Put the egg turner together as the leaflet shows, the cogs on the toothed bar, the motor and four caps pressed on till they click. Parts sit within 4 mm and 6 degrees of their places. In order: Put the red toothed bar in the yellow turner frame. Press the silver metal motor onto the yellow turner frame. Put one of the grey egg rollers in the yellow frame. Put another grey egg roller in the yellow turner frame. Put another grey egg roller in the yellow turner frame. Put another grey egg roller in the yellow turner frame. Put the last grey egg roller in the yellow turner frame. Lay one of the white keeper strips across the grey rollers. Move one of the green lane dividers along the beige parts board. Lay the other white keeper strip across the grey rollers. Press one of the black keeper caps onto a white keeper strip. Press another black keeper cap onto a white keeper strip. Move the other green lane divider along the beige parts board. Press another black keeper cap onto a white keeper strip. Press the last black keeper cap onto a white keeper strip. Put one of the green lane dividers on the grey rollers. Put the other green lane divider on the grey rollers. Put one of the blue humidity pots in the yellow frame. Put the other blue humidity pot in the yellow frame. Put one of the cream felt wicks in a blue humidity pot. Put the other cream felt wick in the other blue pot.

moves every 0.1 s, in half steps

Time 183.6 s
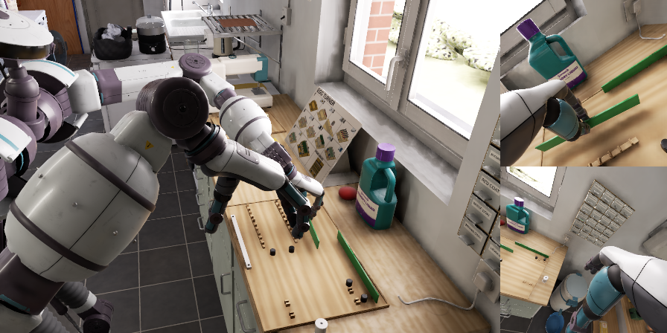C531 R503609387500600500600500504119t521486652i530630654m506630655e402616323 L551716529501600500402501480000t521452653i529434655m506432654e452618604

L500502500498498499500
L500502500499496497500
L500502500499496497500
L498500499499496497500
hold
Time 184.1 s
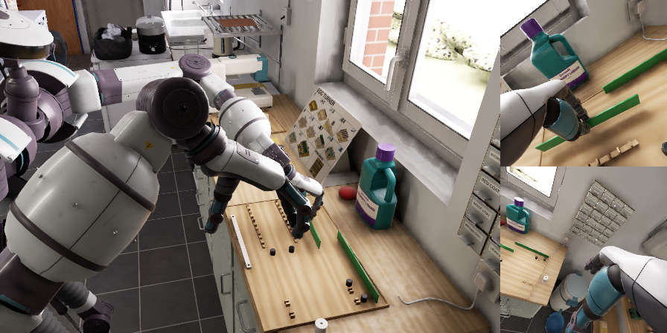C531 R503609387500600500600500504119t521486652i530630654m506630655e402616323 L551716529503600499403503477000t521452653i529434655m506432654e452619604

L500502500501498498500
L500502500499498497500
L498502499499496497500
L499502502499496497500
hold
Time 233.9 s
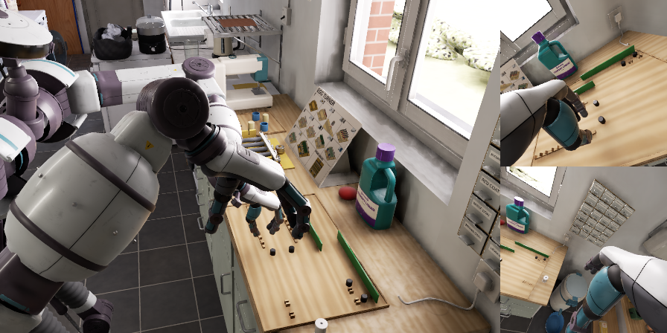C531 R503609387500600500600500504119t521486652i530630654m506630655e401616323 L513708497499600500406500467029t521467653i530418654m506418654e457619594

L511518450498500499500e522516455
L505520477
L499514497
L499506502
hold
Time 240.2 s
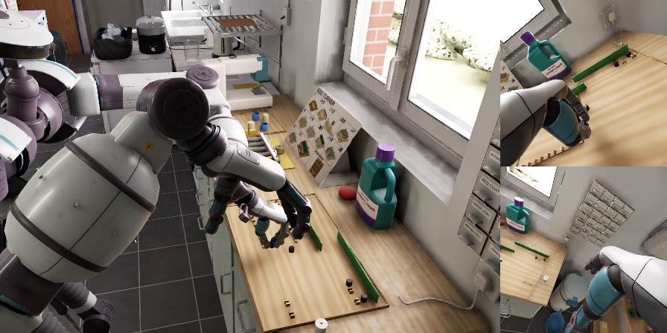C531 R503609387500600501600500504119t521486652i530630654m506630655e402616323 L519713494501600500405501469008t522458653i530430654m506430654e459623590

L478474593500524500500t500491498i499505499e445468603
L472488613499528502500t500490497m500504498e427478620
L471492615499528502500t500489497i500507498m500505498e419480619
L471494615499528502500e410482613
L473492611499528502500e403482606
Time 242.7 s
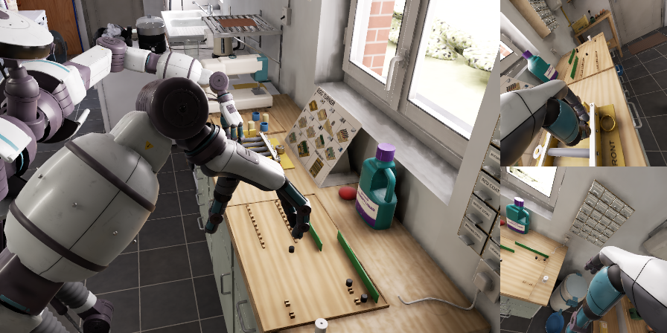C531 R503609387500600501600500504119t521486652i530630654m506630655e402616323 L482701635502600500443501582007t522458653i530430654m506430654e363617659

L473494611502530504500
L475494612502530504500e533490497
L473494611501530506500
L476494608501528503500
L477508590502524504500
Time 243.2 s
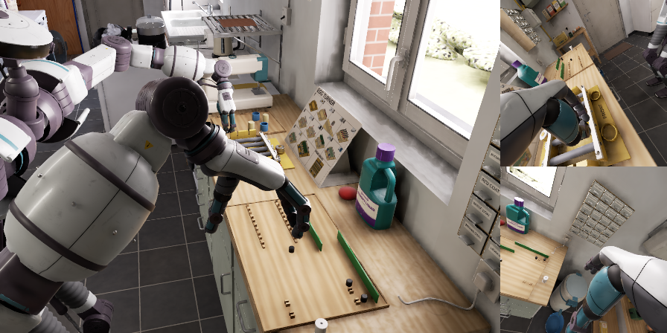C531 R503609387500600500600500504119t521486652i530630654m506630655e401616323 L475700664501600499467501594007t522458653i530430654m506430654e369616658

L483520570502518504500
L491528540502512504500
L497528515
L502518501
Lt500494498i499504498m500504498
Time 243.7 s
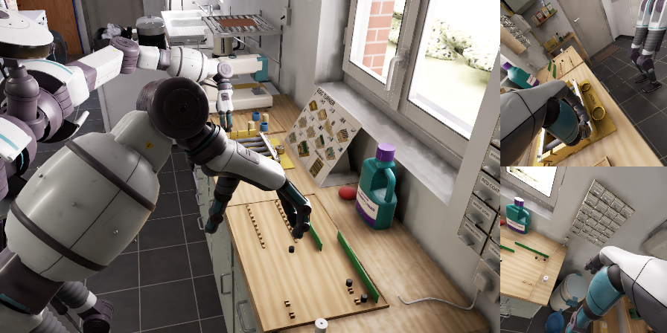C531 R503609387500600500600500504119t521486652i530630654m506630655e402616323 L473705674500600500475500597007t522458653i530430654m506430654e376617657

hold
hold
Lm501503499
hold
hold
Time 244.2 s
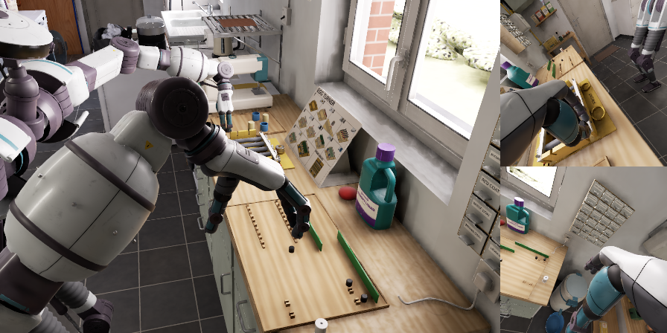C531 R503609387500600500600500504119t521486652i530630654m506630655e402616323 L473705674500600500475500597007t522458652i530430653m506430654e376617656

L501500498499500502500t500489497i500507498m500505498
L501504498496500502500t500487496i500508497m500506497
L501508498496500502500
L501512498
L501512498i499507498
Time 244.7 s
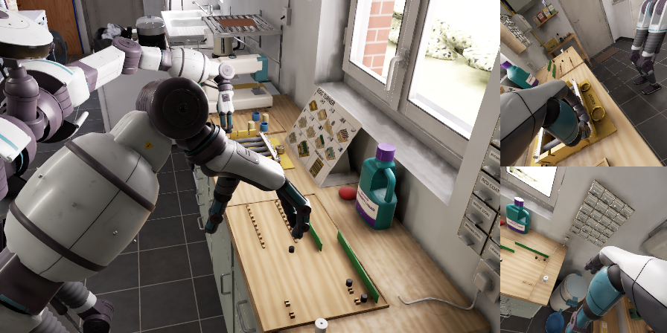C531 R503609387500600500600500504119t521486652i530630654m506630655e402616323 L473707674499600498475501597006t521458652i530431653m505431654e378618656

L500512500
L500512500
L499512502
L499512502
L500512500
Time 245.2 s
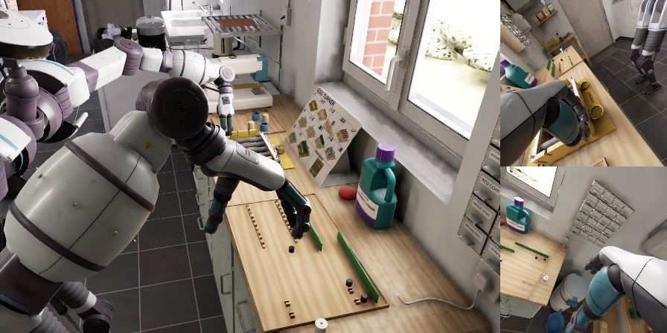C531 R503609387500600500600500504119t521486652i530630654m506630655e402616323 L473710673499600498475501597006t521458652i530431654m505431654e379619656

L500512500t501486496i499509497
L500512500t501487497i499508497e510496499
L499514502t501485496i500509497m501506498
L501514503t501483495i500511496
L501516503t501481493i500512495m501508497
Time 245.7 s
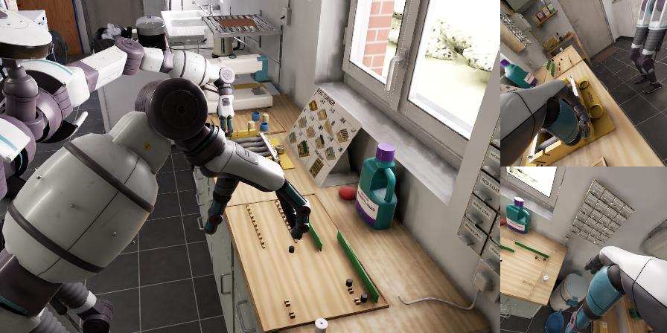C531 R502609386500600501600500504119t521486652i530630654m506630655e401616323 L473711673499600498475501597005t521457653i530431654m506431654e380618655

L499518502
L501502503m501507497
Li499510496
R502498504 Lt502480493
hold
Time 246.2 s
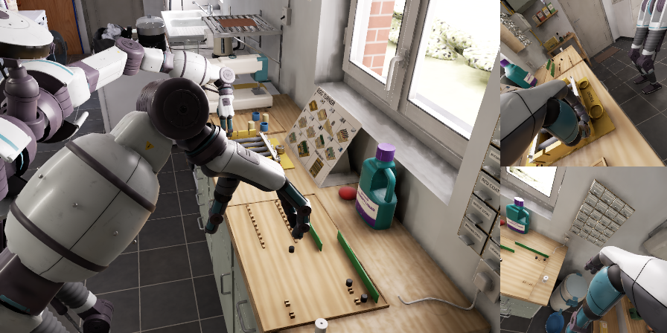C531 R503609387500600500600500504119t521486652i530630654m506630655e402616323 L473711673499600498475501597005t522457652i530432653m506431654e380618656

hold
hold
L499502502
L499500502
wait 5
Lt501490497i499506498m500504498
Lt500501500i500501500m500501500
Li500499500m500499500
hold
Lt500500499i500499500m500499500
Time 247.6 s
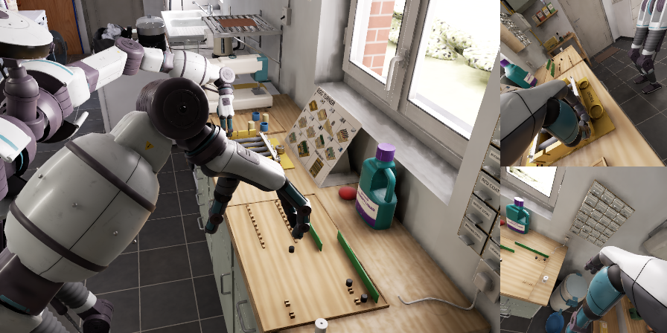C531 R503609387500600500600500504119t521486652i530630654m506630655e402616323 L473711674499600498475501597009t522459652i530429654m506429654e380618656

Lt500501500m500499500
Lt500505500i500495500m500495500
Lt500506501i500492500m501490500
Li499491500m501490500
Lt500501501i499495501m500492500
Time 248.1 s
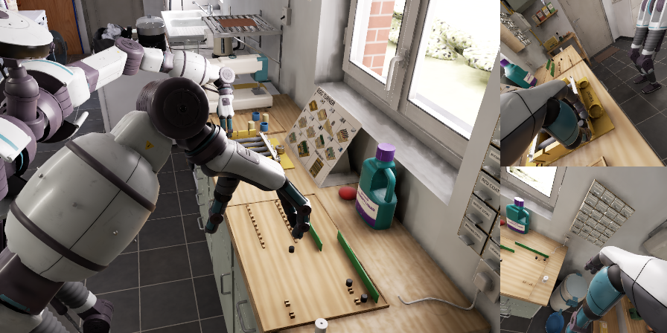C531 R503609387500600500600500504119t521486652i530630654m506630655e402616323 L473711674499600498475501597024t521464653i530420654m507419654e380618656

Li500499500m500495500
Li500501500
Lm500502500
Lm499504501
hold
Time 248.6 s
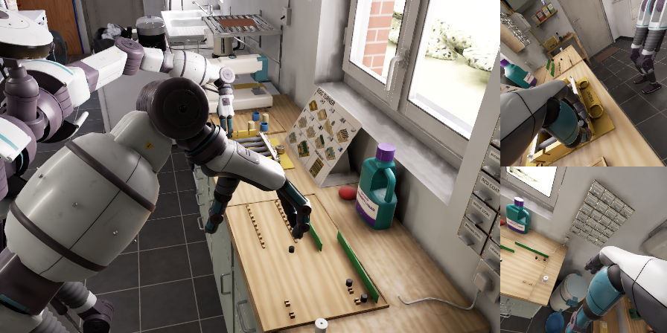C531 R503609387500600500600500504119t521486652i530630654m506630655e402616323 L473711674499600498475501597023t522464653i530421654m506419655e380618656

L500496500m500503500
L499486502
L503470492499498502500t500503500i500497501m500498500
L508452477499494502500i500497500m500497500
L515456450500492500500i500497500m500497500
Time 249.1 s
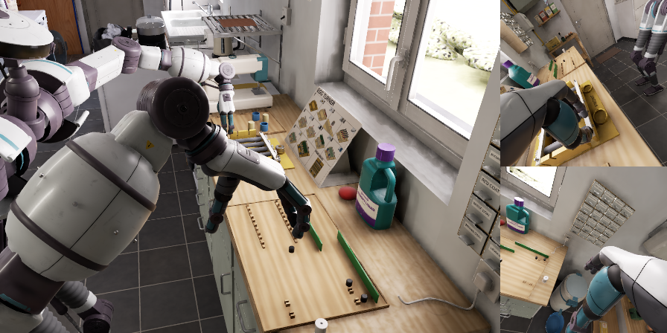C531 R503609387500600500600500504119t521486652i530630654m506630655e402616323 L474704671498600498473501596027t521466653i530418655m506418655e377617656

L522476421501488498500
L529498400500484500500
L532504395500480500500e483492504
L535504394498482499500
L535502394498482499500
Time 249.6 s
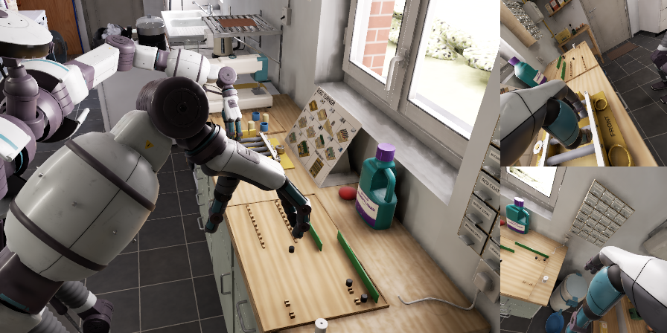C531 R503609387500600500600500504119t521486652i530630654m506630655e401616323 L482703645498600499459500591029t521467653i530417655m506417654e372615657

L532506392498482499500
L533504393499482497500
L533504393499482497500
L533504393498482499500e519492496
L533504393498482499500e528490494
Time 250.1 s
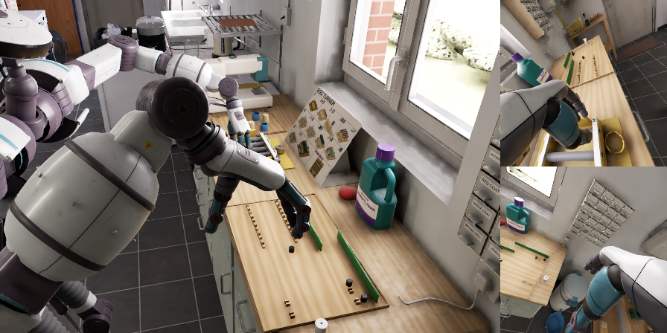C531 R503609387500600500600500504119t521486652i530630654m506630655e401616323 L491704618498600499445500583029t521467653i530417655m506417654e375615657

L533504393498482499500e533490493
L532506392498482499500e540490490
L533504393499482497500e544488488
L535502394499482497500e550484485
L532508395498482499500e561484480
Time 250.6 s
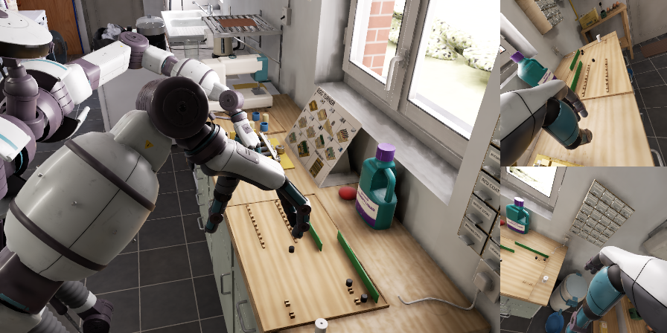C531 R503609387500600500600500504119t521486652i530630654m506630655e402616323 L499705590498600499432500573029t521467653i530417655m506417654e387611654

L533506393498482499500e562494478
L534502391499482497500e564492475
L532508392501482498500
L533504393501482498500
L533504393501482498500
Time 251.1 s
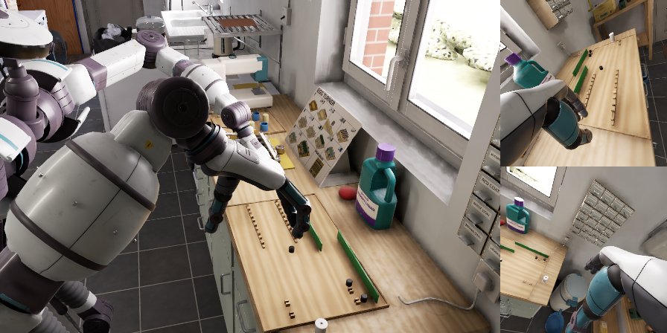C531 R503609387500600500600500504119t521486652i530630654m506630655e402616323 L508706563499600499421500561029t521467653i530417655m506417654e405608646

L533506393501482498500e584488452
L533506393499482497500e580494449
L533506393498482499500e581504445
L534506396500482500500e578512441
L535506394501482498500e579518437
